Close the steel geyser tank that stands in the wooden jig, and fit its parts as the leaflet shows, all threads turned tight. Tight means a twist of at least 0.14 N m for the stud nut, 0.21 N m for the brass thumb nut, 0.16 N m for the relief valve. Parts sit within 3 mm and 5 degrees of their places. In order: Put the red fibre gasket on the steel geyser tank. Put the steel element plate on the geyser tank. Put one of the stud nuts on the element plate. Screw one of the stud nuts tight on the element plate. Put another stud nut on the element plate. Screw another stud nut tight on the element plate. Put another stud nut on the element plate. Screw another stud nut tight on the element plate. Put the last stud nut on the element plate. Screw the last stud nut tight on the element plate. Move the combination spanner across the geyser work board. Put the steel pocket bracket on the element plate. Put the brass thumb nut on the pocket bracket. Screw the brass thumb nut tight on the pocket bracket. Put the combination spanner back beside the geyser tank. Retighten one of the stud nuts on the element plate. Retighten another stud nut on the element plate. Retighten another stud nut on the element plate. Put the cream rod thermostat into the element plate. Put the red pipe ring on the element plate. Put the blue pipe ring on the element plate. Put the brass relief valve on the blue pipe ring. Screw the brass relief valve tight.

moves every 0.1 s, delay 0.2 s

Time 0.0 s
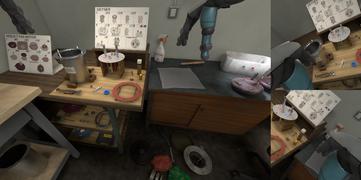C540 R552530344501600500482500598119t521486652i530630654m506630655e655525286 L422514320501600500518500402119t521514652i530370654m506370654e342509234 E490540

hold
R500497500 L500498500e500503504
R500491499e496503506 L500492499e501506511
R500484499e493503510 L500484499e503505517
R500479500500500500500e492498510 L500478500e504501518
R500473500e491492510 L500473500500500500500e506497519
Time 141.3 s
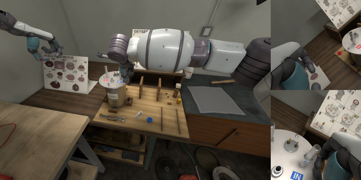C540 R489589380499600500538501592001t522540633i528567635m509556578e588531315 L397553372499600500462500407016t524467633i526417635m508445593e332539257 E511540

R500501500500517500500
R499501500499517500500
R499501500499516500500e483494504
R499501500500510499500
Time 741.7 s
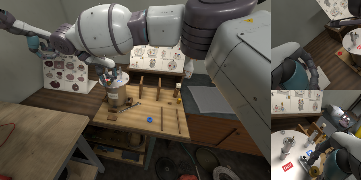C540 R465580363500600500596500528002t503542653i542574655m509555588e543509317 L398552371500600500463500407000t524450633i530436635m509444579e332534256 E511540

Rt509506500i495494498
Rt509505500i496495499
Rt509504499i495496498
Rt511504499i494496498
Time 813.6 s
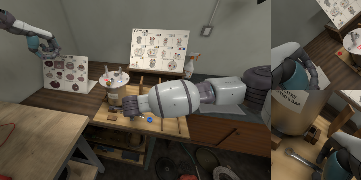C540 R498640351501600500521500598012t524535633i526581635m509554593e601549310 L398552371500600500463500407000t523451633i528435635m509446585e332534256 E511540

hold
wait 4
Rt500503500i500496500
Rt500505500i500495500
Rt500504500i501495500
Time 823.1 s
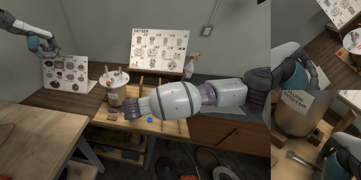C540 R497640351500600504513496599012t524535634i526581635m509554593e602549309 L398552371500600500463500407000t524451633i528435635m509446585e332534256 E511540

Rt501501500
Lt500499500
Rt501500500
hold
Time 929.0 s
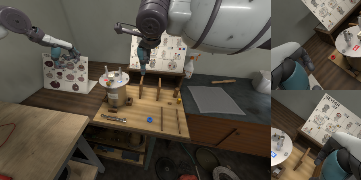C540 R514560361500600500512500599020t521530653i523586655m509554593e618515297 L410568384500600499448499414026t524474633i525410636m509446593e336533267 E511540

R552492485500498499500e541505461 L528538531501510500500
R553494485500498499500e540506458 L528538531501510500500
R553495484499498500500e537506456 L528538530500510500500
R553493485499498500500 L527537531500510500500
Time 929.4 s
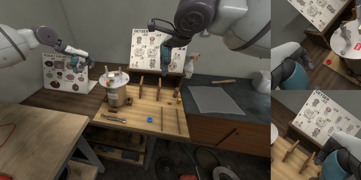C540 R539557353500600501509499600020t521530653i523586655m509554593e641518277 L423587399500600499435500424026t524474633i525410636m509446593e345534285 E511540

R553492485500498500500 L527537531501511500500
R553494484499498500500 L527538531501511500500
R553494485499498500500e528509452 L528538530501510500500e531514535
R553494485e523506451 L528538530501510500500e534515534
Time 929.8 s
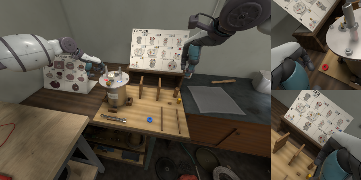C540 R561554347500600500505500600020t521530653i523586655m509554593e655522257 L435603412500600499424499435026t524474633i525410636m509446593e357539301 E511540

R553493485500498500500e521507451 L526537529501511500500e536519533
R552493484e518510452 L524536528501511500500e537522530
R552494485500498500500e515510454 L521534524501509500500e534520525
R553495485e512509455 L517531519501506500500
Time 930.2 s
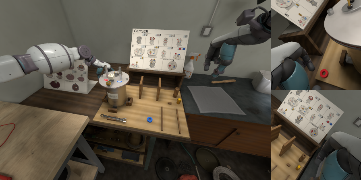C540 R581551341500600500503500600020t521530653i523586655m509554593e662524241 L444617423500600499415500447026t524474633i525410636m509446593e368544312 E511540

R551494485500498500500 L512525513
R548495484499498500500 L507520508
R543498486499498500500 L503511504
R537502489
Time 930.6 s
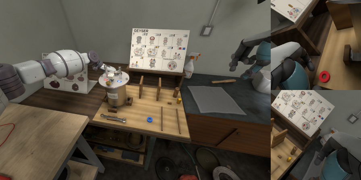C540 R603548335500600500500500600020t521530653i523586655m509554593e668528222 L451628430500600500412500453026t524474633i525410636m509446593e381552321 E511540

R528507493500499499500 L500500500
R519509495
R509508497
hold
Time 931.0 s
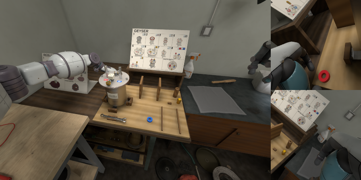C540 R618551330500600500498500600020t521530653i523586655m509554593e670532208 L451631431500600500412500453026t524474633i525410636m509446593e382553322 E511540

hold
hold
hold
L508506498
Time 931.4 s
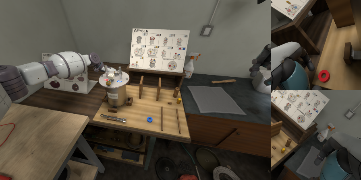C540 R619551330500600500498500600020t521530653i523586655m509554593e670533207 L451631431500600500412500453026t524474633i525410636m509446593e382553321 E511540

L514512496
L514517496
L508516498499500500500
L503511499
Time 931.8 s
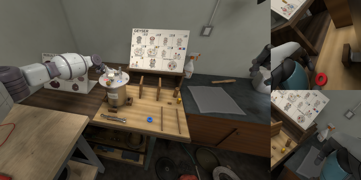C540 R619551330500600500498500600020t521530653i523586655m509554593e670533208 L455634430500600500412500453026t524474633i525410636m509446593e383554322 E511540

Le501498500
hold
hold
hold
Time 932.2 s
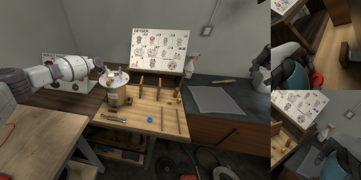C540 R619551330500600500498500600020t521530653i523586655m509554593e670533207 L456638429500600499412500453026t524474633i525410636m509446593e385557322 E511540

L501502500
L500504500501501500500
L500505499
L500504499
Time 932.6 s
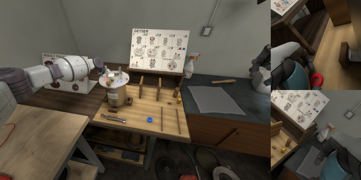C540 R619552330500600500498500600020t521530653i523586655m509554593e670533207 L456638429500600500412500453026t524474633i525410636m509446593e385557322 E511540

L500504499
L500505500
L500506500
L500505500
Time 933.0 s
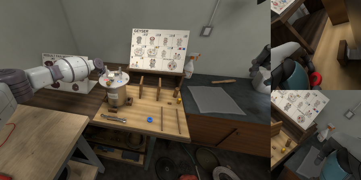C540 R619552330500600500498500600020t521530653i523586655m509554593e670533208 L456640429500600500411500454026t524474633i525410636m509446593e385558322 E511540

L500500500i499499500
hold
Li499499500
hold
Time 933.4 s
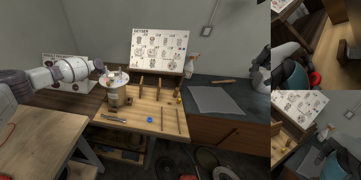C540 R619552330500600500498500600020t521530653i523586655m509554593e670533208 L456640429500600500411500454026t524474633i525410635m509446593e385558322 E511540

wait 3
Lt500497500i500503500
Lt500495500i501505500
hold
Li501505500
Lt500498500i500504500
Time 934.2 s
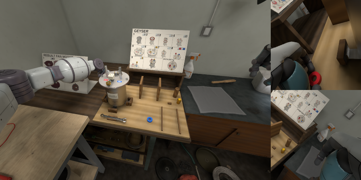C540 R619552330500600500498500600020t521530653i523586655m509554593e670533207 L456641429500600500411500454020t524470633i525414635m509446593e385558322 E511540

Li500504500
Lt500501500i500500501
L500501500t500500499i500501500m500500499
Lt500498499i500503499m500500497
L500502500t500496499i500504498m500501496
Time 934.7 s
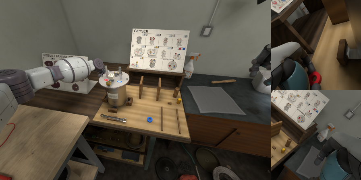C540 R619552330500600500498500600020t521530653i523586655m509554593e670533208 L456640429500600500411500454017t524469633i526417635m509446593e385558322 E511540

Li501504498m500500496
Lt500495499i501506498m500500496
Lm500500496
Lm500500496
Li501506499m500500496
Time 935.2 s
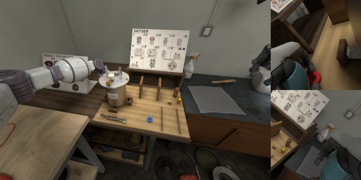C540 R619552330500600500498500600020t521530653i523586655m509554593e670533208 L456641429500600500411500454015t524467633i526418634m509446587e385558322 E511540

hold
Lm500500496
hold
L500500500
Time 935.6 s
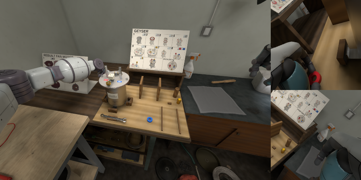C540 R619552330500600500498500600020t521530653i523586655m509554593e670533208 L456641429500600500411500454014t524467633i526418635m509446582e385558323 E511540

L500492500m500498499
L500480500
L500464500
L499452499e492476498
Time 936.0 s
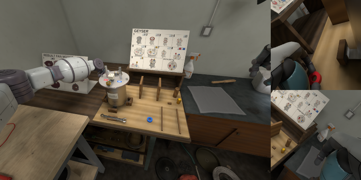C540 R619552330500600500498500600020t521530653i523586655m509554593e670533207 L456640429500600500411500454015t524467633i526418635m509446579e385558322 E511540

L499444499e492472498
L500442500e494473498
L500444500e496476499
L500443501e497475498
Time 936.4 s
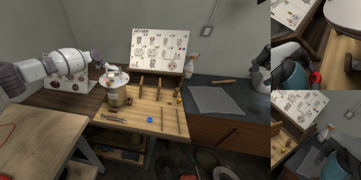C540 R619552330500600500498500600020t521530653i523586655m509554593e670533208 L456618429500600501411500454015t525467633i526418635m509444579e381546321 E511540

L500442500e499475499
L501442499e501475500
L500442499e502475500
L500443500e504477501
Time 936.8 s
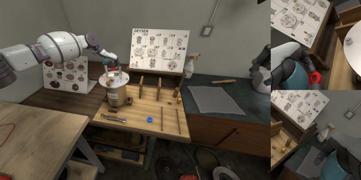C540 R619552330500600500498500600020t521530653i523586655m509554593e670533207 L456594429500600501411500454015t525467633i526418635m509444579e380536321 E511540

L500443500e505477501
L500444500e506476501
L500443495e504477499
L500445488e500476496
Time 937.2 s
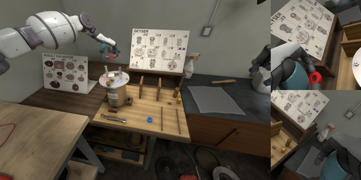C540 R619552330500600500498500600020t521530653i523586655m509554593e670533207 L456569429500600500411500454015t525467633i526418635m509444579e382525321 E511540

L499457482500496500500
L499473478500489500500
L499488477500484500500
L500497477499482500500
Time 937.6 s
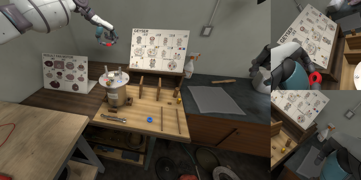C540 R619552330500600500498500600020t521530653i523586655m509554593e670533207 L456549424500600501413501450015t524467633i526418635m509444579e377517317 E511540

L500503476499481499500e476494479
L500505473500481499500e476494478
L499510470500481500500e477496478
L499513469500480500500e478498478
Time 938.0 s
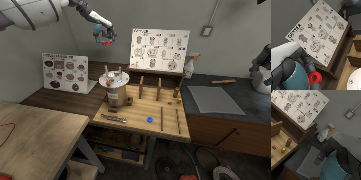C540 R619552330500600500498500600020t521530653i523586655m509554593e670533207 L456548413500600500430500429015t525467633i526418635m509444579e367515307 E511540

L500514471500480500500
L500514473500481500500
L500514476500481500500
L500513478499481500500
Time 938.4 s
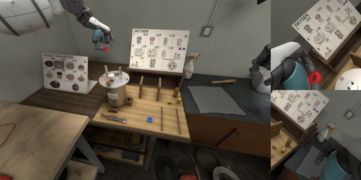C540 R619551330500600500498500600020t521530653i523586655m509554593e670533208 L456552402500600501450501413015t525467633i526418635m509444579e361514301 E511540

L500512480499484500500
L500513480500489500500e495500494
L500516482500493500500e494500493
L500518485
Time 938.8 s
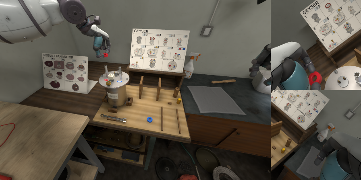C540 R619552330500600500498500600020t521530653i523586655m509554593e670533207 L456558392500600500475500403015t525467633i526418635m509444579e357515297 E511540

L500514491
L500507497
L500502499
hold
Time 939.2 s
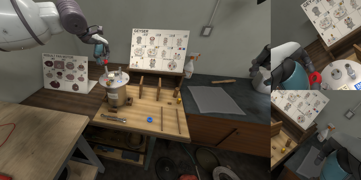C540 R619552330500600500498500600020t521530653i523586655m509554593e670533208 L456564386500600501481501402015t525467633i526418635m509444579e355516295 E511540

L500500500
L500501500
L500504500
L500506500499500500500
L500506500
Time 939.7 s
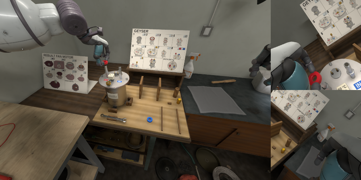C540 R619552330500600500498500600020t521530653i523586655m509554593e670533208 L456565386500600500480500402015t525467633i526418635m509444579e355517295 E511540

L500505500
L500505500
L500505500
L500506500
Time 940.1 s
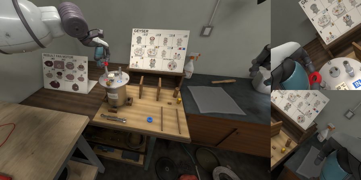C540 R619552330500600500498500600020t521530653i523586655m509554593e670533207 L456568386500600500481500402015t525467633i526418635m509444579e355518295 E511540

L500506500
L500506500
L500506500
L500506500
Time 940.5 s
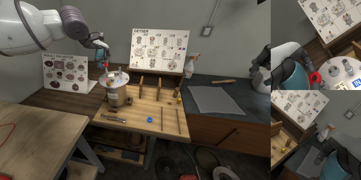C540 R619552330500600500498500600020t521530653i523586655m509554593e670533207 L456570386500600500480500402015t525467633i526418636m509444579e355519295 E511540

L500504500
hold
hold
L500501500
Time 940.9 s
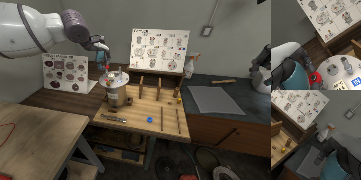C540 R619552330500600500498500600020t521530653i523586655m509554593e670533207 L456572386500600500481500402015t525467633i526418636m509444579e355519295 E511540

L500505500
L500511500
L500513500500501500500
L500512500
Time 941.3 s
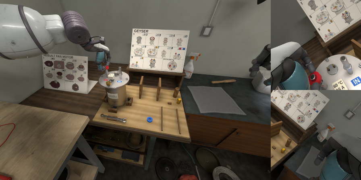C540 R619552330500600500498500600020t521530653i523586655m509554593e670533208 L456574386500600500481500402015t525467633i526418636m509444579e355520296 E511540

L500507500
hold
hold
hold
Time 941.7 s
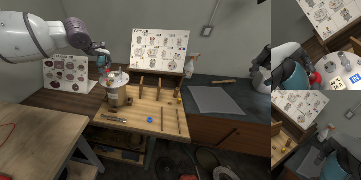C540 R619552330500600500498500600020t521530653i523586655m509554593e670533208 L456577386500600500480500402015t525467633i526418636m509444579e354521296 E511540

L500502500
L500504500501499500500e501497500
L500506500
L500505500t500497499i501506497
L500505500
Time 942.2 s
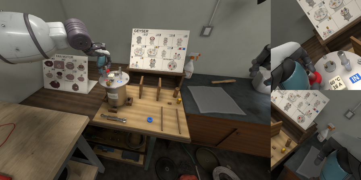C540 R619551330500600500498500600020t521530653i523586655m509554593e670533208 L456578386500600501481501402015t525467633i526418636m509444578e354521295 E511540

hold
hold
L500500501
hold
hold
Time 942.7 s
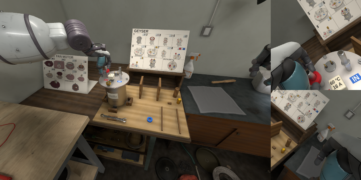C540 R619551330500600500498500600020t521530653i523586655m509554593e670533208 L456578386500600500481501402015t525467633i526418635m509444579e354521296 E511540

hold
hold
L500502500t500498499i501504498
L500503500t500499500i500501500
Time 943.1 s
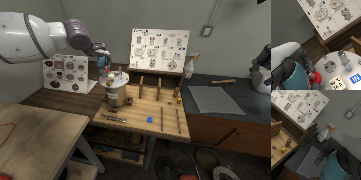C540 R619551330500600500498500600020t521530653i523586655m509554593e670533208 L456578386500600500480500402015t525467633i526418635m509444579e354521296 E511540

L501504500t500501500i500499500
L501504500
Lt500502500i500499500
hold
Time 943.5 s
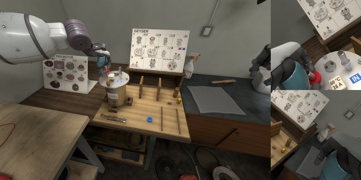C540 R619551330500600500498500600020t521530653i523586655m509554593e670533208 L456579386500600501481501402017t525468633i526417635m509444579e355521296 E511540

Lt500504501i499497500
Lt500506501i499494500m500500503
Lt499504500i499495500m500502510
Lt500501499i500498500m500501509
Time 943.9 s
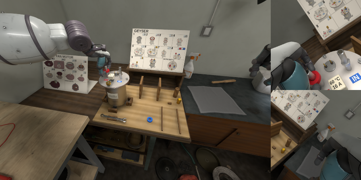C540 R619551330500600500498500600020t521530653i523586655m509554593e670533207 L456579386500600500481500402021t525471634i525414635m509444579e354521295 E511540

Lm500503511
Lt500499500m500500510
Lm500499509
Lm499497506
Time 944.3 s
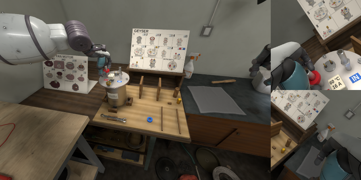C540 R619551330500600500498500600020t521530653i523586655m509554593e670533208 L456580386500600500481500402024t525473633i525411635m509447591e354521295 E511540

Lm499498504
L500500500m500499503
Lm500499502
Ri499501500
